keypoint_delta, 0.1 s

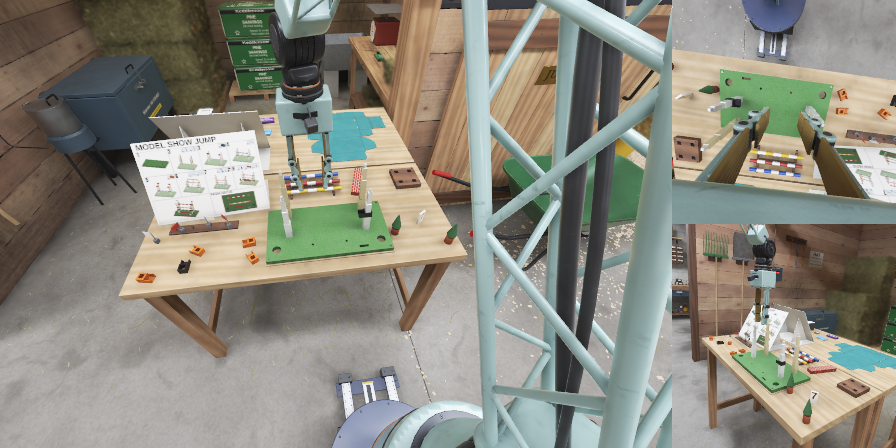R -67 473 589, 2 100 0, -99 2 -13, 57. Base. Camera 754, 0 75 66, 100 0 0

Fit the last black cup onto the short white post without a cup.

R441519484490502497499499499
